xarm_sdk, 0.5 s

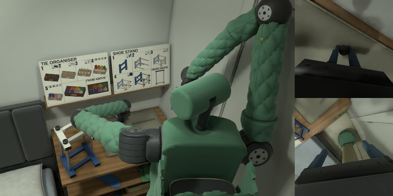R 444 -15 581, 0 0 -100, 0 -100 0, 110. L 894 328 21, 20 14 -97, 57 -82 0, 29. Base. Camera -689 285 1579, 77 -7 -64, -3 -100 7
right.set_servo_cartesian([444.1, -14.9, 580.5, 179.9, 0.1, 0.0])
right.set_gripper_position(850)
left.set_servo_cartesian([893.7, 327.9, 20.7, 179.9, -14.0, 34.9])
left.set_gripper_position(223)
base.move(0.0, 0.0, 0.0)

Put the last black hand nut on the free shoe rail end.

right.set_servo_cartesian([444.2, -15.0, 580.5, 179.9, 0.2, 0.0])
left.set_servo_cartesian([877.1, 332.0, 49.7, 180.1, -14.8, 35.1])
left.set_gripper_position(3)
